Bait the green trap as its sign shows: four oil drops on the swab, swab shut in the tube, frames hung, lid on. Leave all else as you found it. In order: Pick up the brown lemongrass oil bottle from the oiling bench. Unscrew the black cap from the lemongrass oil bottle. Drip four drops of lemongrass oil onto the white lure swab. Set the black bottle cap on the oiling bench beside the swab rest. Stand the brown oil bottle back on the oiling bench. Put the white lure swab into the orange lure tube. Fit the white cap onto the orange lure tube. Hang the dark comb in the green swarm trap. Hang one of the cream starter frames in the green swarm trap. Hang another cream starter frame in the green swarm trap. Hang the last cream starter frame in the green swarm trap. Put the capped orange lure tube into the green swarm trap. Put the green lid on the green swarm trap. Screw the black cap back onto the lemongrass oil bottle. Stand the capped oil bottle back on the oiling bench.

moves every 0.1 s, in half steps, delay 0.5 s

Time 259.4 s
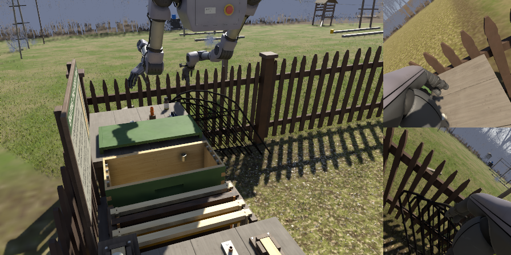C527 R488661743501600500469500595096t515488623i526605624m505606625r484606622l460602603e545587658 L414642674500600501580500560096t515512623i526395624m505394625r484394622l460398603e450595607

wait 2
Rr501490501l500498501
Rr504458494l505476507
Rr505436467l511447495
Rr504447447l512439468
Rr501475456l508459453
Rr500495477l502487464
Rr500499493l499501484
Rr500500495l500501494
Rr500501496l500500496
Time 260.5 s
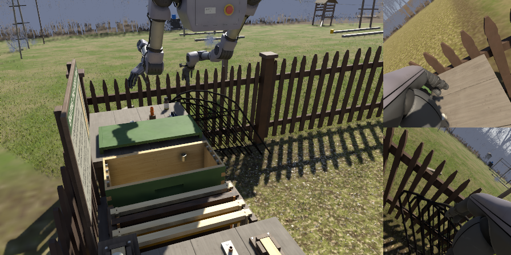C527 R488661743501600500469500595096t515488623i526605624m505606625r488552605l468563607e545587658 L414642674500600501580500560096t515512623i526395624m505394625r484394622l460398603e450595607

Lr501511501l500502501
Lr504542494l505524507
Lr505564467l511553495
Lr504553447l512561468
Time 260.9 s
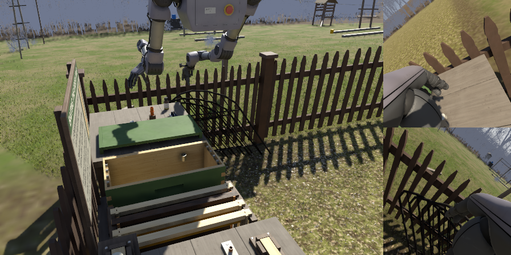C527 R488661743501600500469500595096t515488623i526605624m505606625r489539570l473538563e545587658 L414642674500600501580500560096t515512623i526395624m505394625r484394622l460398603e450595607

Lr501525456l508541453
Lr500505477l502513464
Lr500501493l499499484
Lr500500495l500499494
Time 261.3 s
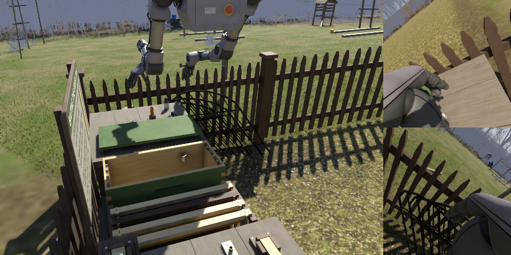C527 R488661743501600500469500595096t515488623i526605624m505606625r489540566l473537560e545587658 L414642674500600501580500560096t515512623i526395624m505394625r486420621l463411608e450595607

Lr500499496l500500496
R506502503502502500500
R513504506504506499500
R523506510506510499500
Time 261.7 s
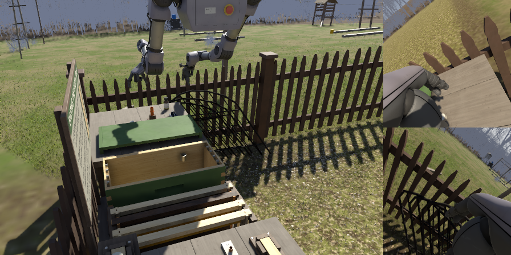C527 R488661743501600500469500595096t515488623i526605624m505606625r489540566l473537560e545587658 L414642674500600501580500560096t515512623i526395624m505394625r489461571l473463565e450595607

R532508516510514500500
R541508519512516500500
R549508523516518501500
R554506526518520501500
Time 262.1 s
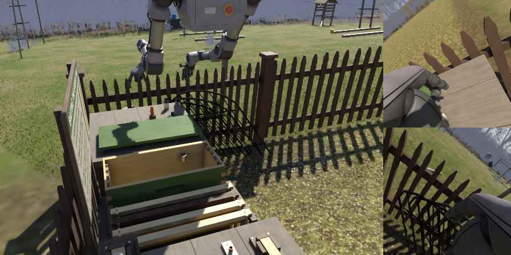C527 R489661743501600501470499595096t515488623i526605624m505606625r489540566l473537560e545588658 L414642674500600501580500560096t515512623i526395624m505394625r489460566l473463560e450595607

R560506527522522502500
R568502528526522503500
R570498529530520505500
R572494527531516508500
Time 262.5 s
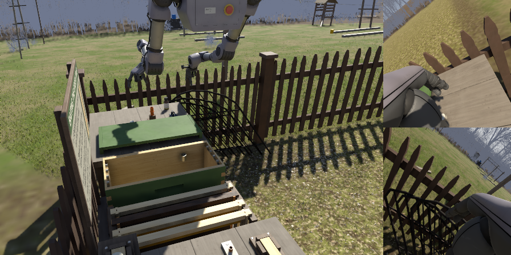C527 R496662747501600509480492598096t515488623i526605624m505606625r489540566l473537560e549589656 L414642674500600501580500560096t515512623i526395624m505394625r489460566l473463560e450595607

R573488525533514510500
R573482521532510512500
R568480518532504514500
R565476513532500516500
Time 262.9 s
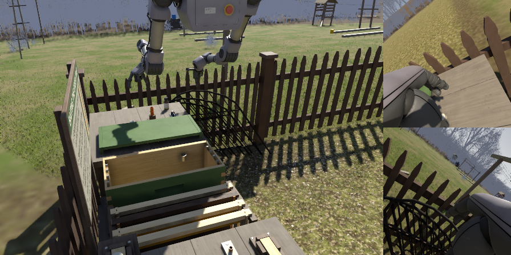C527 R510663753502597526496475597096t515488623i526605624m505606625r489540566l473537560e554592653 L414642674500600501580500560096t515512623i526395624m505394625r489460566l473463560e450595607

R558472506527494517500
R555470500525490519500
R551468497521486522500
R546464492514482525500
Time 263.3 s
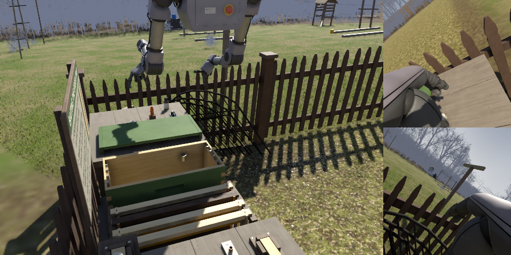C527 R525660759498588548507452588096t515488623i526605624m505606625r489540566l473537560e562594648 L414642674500600501580500560096t515512623i526395624m505394625r489460566l473463560e450595607

R545462488508480524500
R542464483502478525500e555500475
R536468478496478522500e549498474
R533472473491478519500e549494474
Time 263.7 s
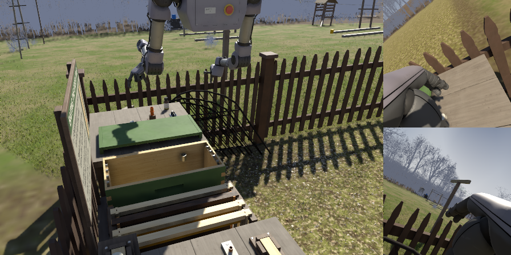C527 R538653761484575564510437577096t515488623i526605624m505606625r489540566l473537560e571596642 L414642674500600501580500560096t515512623i526395624m505394625r489460566l473463560e450595607

R534476469485482518500
R536480468479484515500
R534482467478488512500
R533480471476490512500
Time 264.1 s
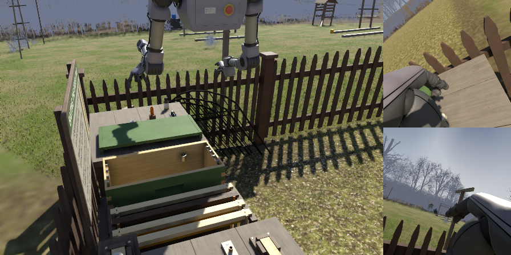C527 R546645758460568562509435576096t515488623i526605624m505606625r489540566l473537560e583596636 L414642674500600501580500560096t515512623i526395624m505394625r489460566l473463560e450595607

R533478473474494512500
R533476475472498509500
R528478477474502510500
R528476481476504508500
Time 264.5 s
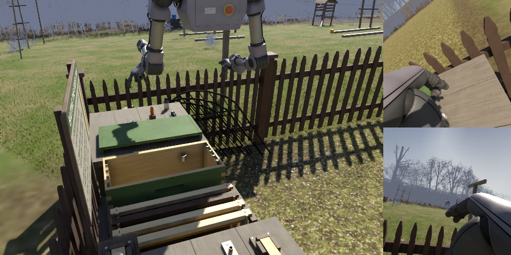C527 R553641750445569547505446584096t515488623i526605624m505606625r489540566l473537560e594594631 L414642674500600501580500560096t515512623i526395624m505394625r489460566l473463560e450595607

R525478484477504506500
R523480486479506504500
R520482487483508505500
R519482487485508503500
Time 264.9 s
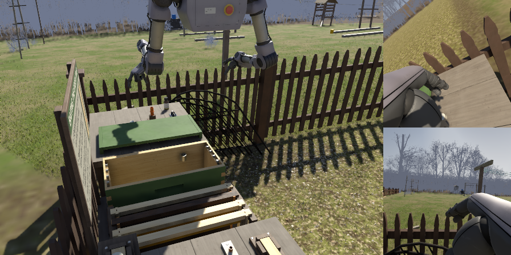C527 R560636744439573531505464593096t515488623i526605624m505606625r489540566l473537560e604591628 L414642674500600501580500560096t515512623i526395624m505394625r489460566l473463560e450595607

R516486491487506502500
R513488494489506502500
R509490494492506501500
R507492495494504501500
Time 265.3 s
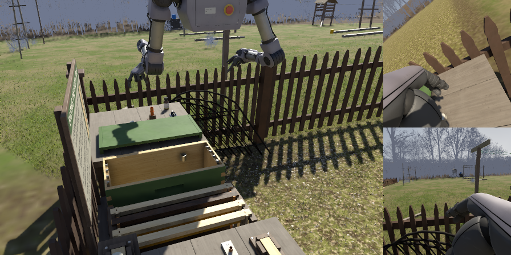C527 R565632740436574522510480598096t515488623i526605624m505606625r489540566l473537560e611587626 L414642674500600501580500560096t515512623i526395624m505394625r489460566l473463560e450595607

R504496499
hold
R500500500
hold
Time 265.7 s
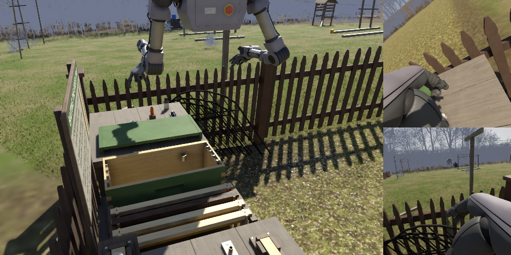C527 R568629738436575518515489598096t515488623i526605624m505606625r489540566l473537560e615585626 L414642674500600501580500560096t515512623i526395624m505394625r489460566l473463560e450595607

hold
hold
L498500502
L493502505501502504500
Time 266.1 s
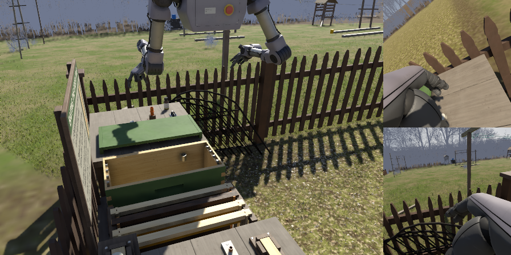C527 R569628737436575517517491598096t515488623i526605624m505606625r489540566l473537560e616585626 L414642674500600501580500560096t515512623i526395624m505394625r489460566l473463560e450595607

L486502510505506509500
L483504513506510511500
L479504517508512514500
L474504522509514518500
L469502525510516522500
L468498531510520526500
L467496535511524528500
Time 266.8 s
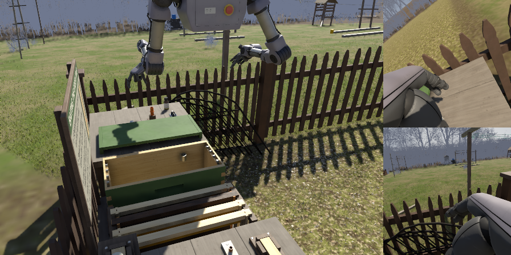C527 R569628737436575517517491598096t515488623i526605624m505606625r489540566l473537560e616585626 L412642675496600503582502558096t515512623i526395624m505394625r489460566l473463560e451595607

L471494540511528530500
L472490544511532532500
L477486549510538534500
L484482554510542536500
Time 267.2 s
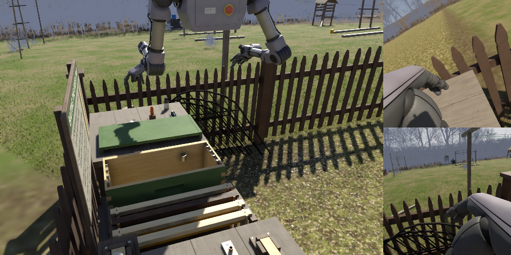C527 R569628737436575517517491598096t515488623i526605624m505606625r489540566l473537560e616585626 L405643681482598511587510548096t515512623i526395624m505394625r489460566l473463560e453595606

L498480557510546536500
L510480561508550538500
L523480563504554537500
L539480566501558539500
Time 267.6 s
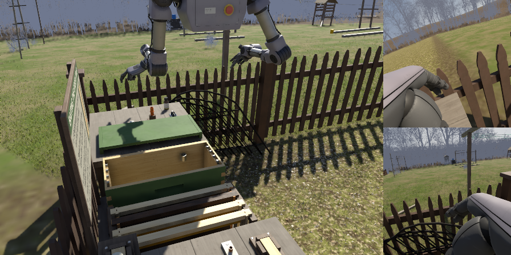C527 R569628737436575517517491598096t515488623i526605624m505606625r489540566l473537560e616585626 L398641690465591524591527530096t515512623i526395624m505394625r489460566l473463560e456596605

L553482566497562538500
L567484569495564538500
L577480572493568541500
L583480571488570547500
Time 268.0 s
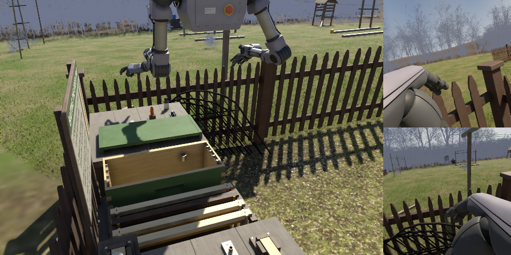C527 R569628737436575517517491598096t515488623i526605624m505606625r489540566l473537560e616585626 L398636704454578543586551501096t515512623i526395624m505394625r489460566l473463560e461597603

L589478572487570551500
L591474571488570555500
L590470565489570561500
L587468558491568565500
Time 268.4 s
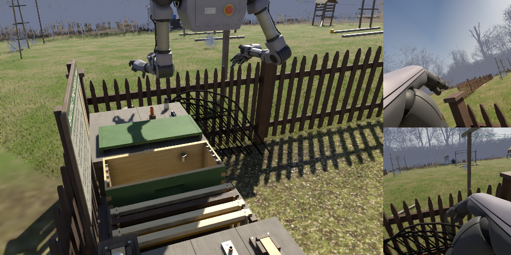C527 R569628737436575517517491598096t515488623i526605624m505606625r489540566l473537560e616585626 L413631721459565564554574460096t515512623i526395624m505394625r489460566l473463560e465597603

L582466551494566568500
L578468544498566569500
L565474532500562567500
L559478523503558565500
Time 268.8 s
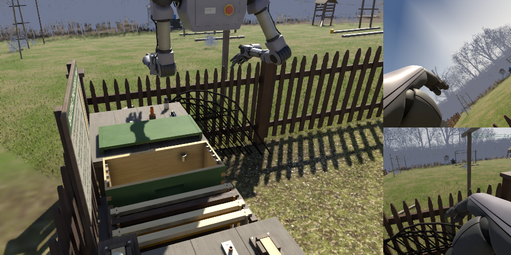C527 R569628737436575517517491598096t515488623i526605624m505606625r489540566l473537560e616585626 L430626735468558575503580440096t515512623i526395624m505394625r489460566l473463560e466596608

L554480516505558562500
L548486506504558558500
L537490498505552552500
L531492495506550548500
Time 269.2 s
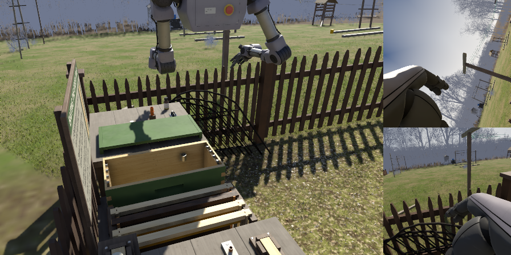C527 R569628737436575517517491598096t515488623i526605624m505606625r489540566l473537560e616585626 L448619745480547586439562452096t515512623i526395624m505394625r489460566l473463560e464594618

L524494490505546541500
L518494489504542537500
L515494486504540533500
L508496487503534527500
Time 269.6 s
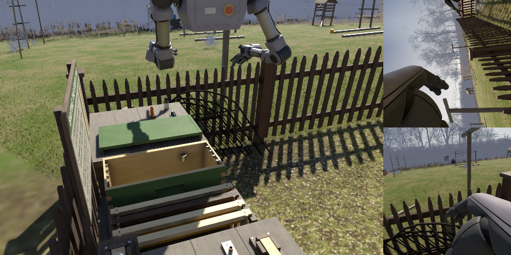C527 R569628737436575517517491598096t515488623i526605624m505606625r489540566l473537560e616585626 L459616747498539592404527487096t515512623i526395624m505394625r489460566l473463560e462591626

L504496487502530523500
L504496489501524518500
L504498490502520514500
L501500492500514510500
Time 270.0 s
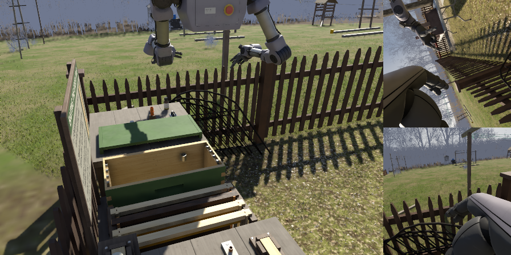C527 R569628737436575517517491598096t515488623i526605624m505606625r489540566l473537560e616585626 L465614745517537591402497520096t515512623i526395624m505394625r489460566l473463560e461588633

L499498496499508506500
L500498498500504502500
hold
hold
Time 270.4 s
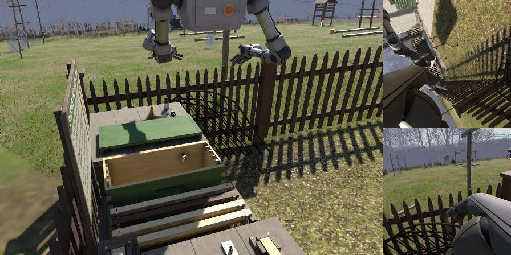C527 R569628737436575517517491598096t515488623i526605624m505606625r489540566l473537560e616585626 L467614742530539587410480539096t515512623i526395624m505394625r489460566l473463560e460585637

hold
hold
B499498504
B498496510
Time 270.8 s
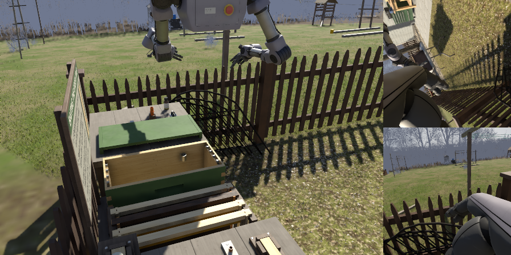C527 R569628737436575517517491598096t515488623i526605624m505606625r489540566l473537560e616585626 L467614741533540585413477544096t515512623i526395624m505394625r489460566l473463560e460585637

B497493518
B496490524
B495488531
B494485537
B493482543
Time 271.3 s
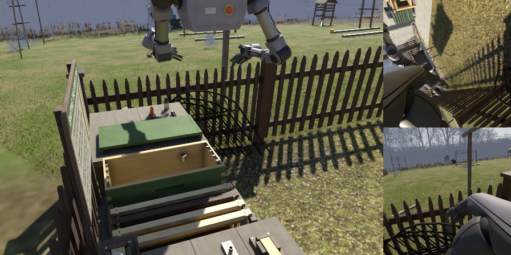C527 R568628738436575517515491598096t515488623i526605624m505606625r489540566l473537560e617585627 L466614740532540586413477543096t515512623i526395624m505394625r489460566l473463560e460585636

B492480549
B491478555
B490476560
B489474564
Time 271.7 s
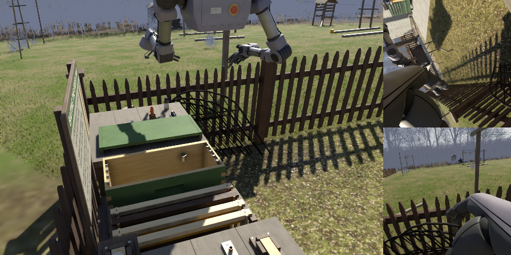C527 R561628741434575511506491599096t515488623i526605624m505606625r489540566l473537560e620585635 L459614734524540588409477535096t515512623i526395624m505394625r489460566l473463560e463585631

B489472569
B489471572
B488469577
B488468578
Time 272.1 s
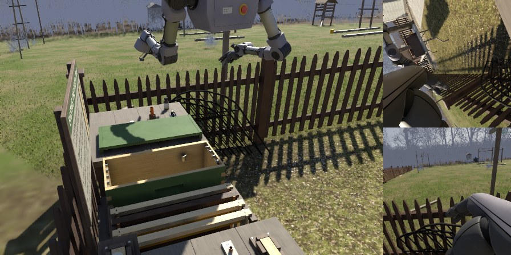C527 R548628745434575500490491599096t515488623i526605624m505606625r489540566l473537560e623585650 L449614722510540591405477520096t515512623i526395624m505394625r489460566l473463560e469585620

B488467580
B487465584
B487465586
B487465586
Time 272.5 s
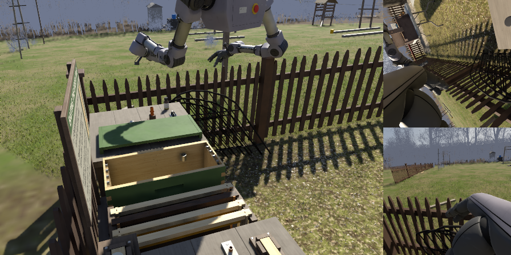C527 R530628747435575486469491595096t515488623i526605624m505606625r489540566l473537560e624585671 L438614703490540591403477499096t515512623i526395624m505394625r489460566l473463560e480585608

B487465585
B487465585
B487465584
B487467581
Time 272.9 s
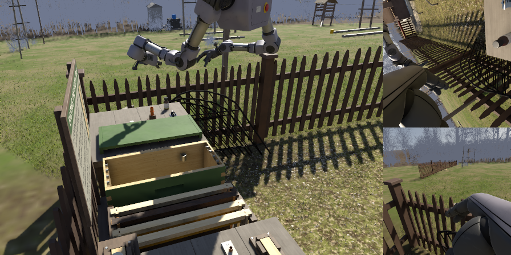C527 R510628745441575470447491584096t515488623i526605624m505606625r489540566l473537560e619585694 L431614680468540586406477475096t515512623i526395624m505394625r489460566l473463560e495585598

B488467580
B489469576
B489471573
B489471571
